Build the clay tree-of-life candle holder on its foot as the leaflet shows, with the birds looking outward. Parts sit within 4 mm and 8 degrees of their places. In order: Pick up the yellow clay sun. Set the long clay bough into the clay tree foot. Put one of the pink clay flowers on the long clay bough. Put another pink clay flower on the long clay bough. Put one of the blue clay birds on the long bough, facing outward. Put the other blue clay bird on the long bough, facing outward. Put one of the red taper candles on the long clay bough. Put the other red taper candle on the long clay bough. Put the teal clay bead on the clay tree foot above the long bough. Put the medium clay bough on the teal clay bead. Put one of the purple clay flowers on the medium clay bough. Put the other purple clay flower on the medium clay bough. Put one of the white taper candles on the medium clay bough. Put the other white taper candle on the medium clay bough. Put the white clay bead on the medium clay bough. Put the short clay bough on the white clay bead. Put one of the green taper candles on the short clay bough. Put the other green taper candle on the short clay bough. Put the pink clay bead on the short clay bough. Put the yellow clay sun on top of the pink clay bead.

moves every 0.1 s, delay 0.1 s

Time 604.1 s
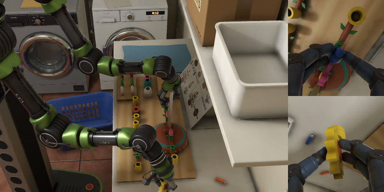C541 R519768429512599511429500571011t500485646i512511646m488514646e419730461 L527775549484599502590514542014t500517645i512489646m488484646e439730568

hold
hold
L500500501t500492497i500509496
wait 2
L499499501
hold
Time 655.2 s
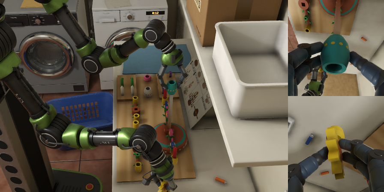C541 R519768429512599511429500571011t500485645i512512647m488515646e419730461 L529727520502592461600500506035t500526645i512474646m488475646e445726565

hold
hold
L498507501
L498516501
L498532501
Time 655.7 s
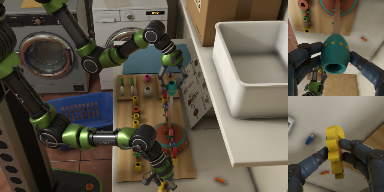C541 R519768429512599511429500571011t500485645i512512647m488515646e419730461 L529728520502592461600500506035t500526645i512474646m488475646e444727565

L499546501501500500500
Rt500519492i500483492m500480490 L499558501
L499564500
L498567500500500500500
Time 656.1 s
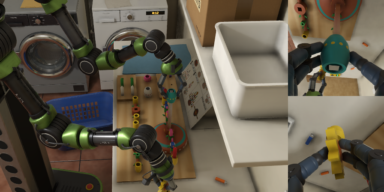C541 R519768429512599511429500571011t500485645i512512647m488515646e419730461 L529743520502592462600501506035t500526645i512474646m488475646e437730568

L498568501
L498567501
L498563501
L498552501500499500500
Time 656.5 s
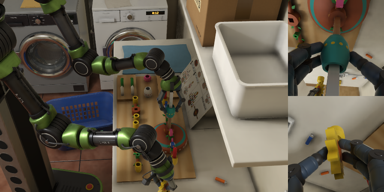C541 R519768429512599511429500571011t500485645i512512646m488514646e419730461 L529765520501593462600501506035t500526645i512474646m488475646e431733570

L498539501
L498524501
L499513501
L499505501
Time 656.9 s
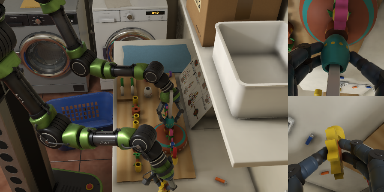C541 R519768429512599511429500571011t500485645i512512646m488514646e419730461 L529778520501593462600501506035t500526645i512474646m488475646e430733570

hold
hold
hold
Lt500489497i500510497m500509498
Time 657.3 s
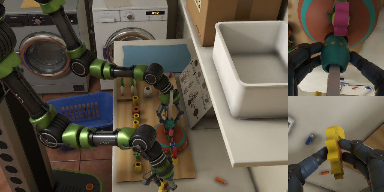C541 R519768429512599511429500571011t500485645i512512646m488514646e419730461 L529779520501593462600501507036t500527645i512473646m488474646e430733570

Lt500496499i500504499m500503499
Lt500501500i500499500m500499500
Lt500502500i500498500m500498500
Lt500503500i500497500m500497500
Lt500504500i500496500m500496500
Lt500512500i500489500m500488500
L499498501
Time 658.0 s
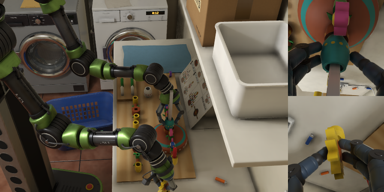C541 R519768429512599511429500571011t500485645i512512646m488514646e419730461 L529778520501593462600501507044t500531645i512469647m488470647e430733570

L499492504t500508501
L498485507
L495475512
L491469516
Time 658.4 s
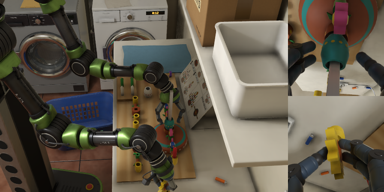C541 R519769429511599511429500571011t500485645i512512646m488514646e419730461 L529776521502593462600501507063t500541646i512461647m488461647e429734571

L482471518499501500500
L472479518
L460492516499501500500
L452504511498501500500
